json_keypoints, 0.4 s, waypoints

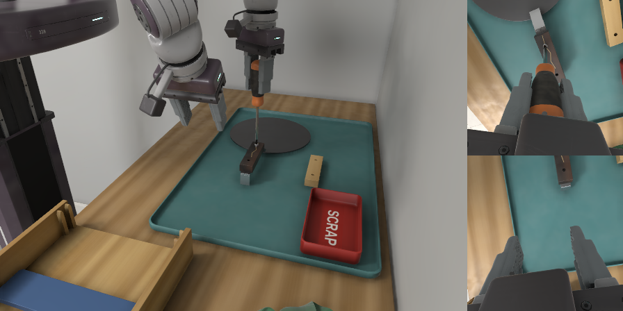R 489 -129 206, -1 48 -88, 100 1 -1, 55. L 536 74 207, 0 1 -100, 85 -52 -1, 30. Base. Camera 714 -661 456, -26 83 -49, 95 30 0
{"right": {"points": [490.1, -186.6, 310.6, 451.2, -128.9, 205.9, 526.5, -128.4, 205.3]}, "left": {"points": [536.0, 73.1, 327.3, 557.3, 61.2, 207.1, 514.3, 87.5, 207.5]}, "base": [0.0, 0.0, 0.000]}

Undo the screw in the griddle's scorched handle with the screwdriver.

{"right": {"points": [489.8, -186.1, 310.7, 451.2, -128.1, 205.9, 526.5, -128.4, 205.1]}, "left": {"points": [538.9, 74.8, 324.4, 558.2, 82.7, 204.5, 520.3, 67.9, 204.4]}, "base": [0.3, -0.1, -0.001]}
